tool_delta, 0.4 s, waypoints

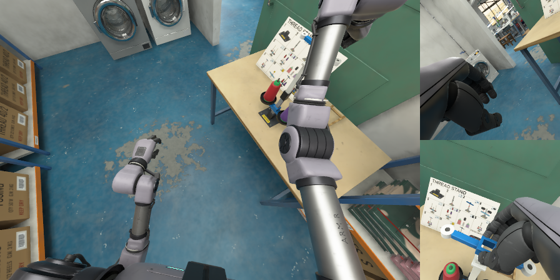R 368 297 471, -16 94 30, 88 0 48, 20, tips 15 29 124, 22 64 125, 5 64 125, -12 42 56, -28 39 51. L -247 619 233, 1 90 43, -10 43 -90, 25, tips 15 -27 124, 22 -67 125, 5 -67 125, -11 -40 66, -27 -38 59. Base. Head 9 67. Camera 739, 0 92 40, 100 0 0

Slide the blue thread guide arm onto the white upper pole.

R495500515500499498485t503530488i499484495m500484494r500499500l500500500 L500500500500500500499t500500500i500500500m500500500r500499499l500500500 B500500500
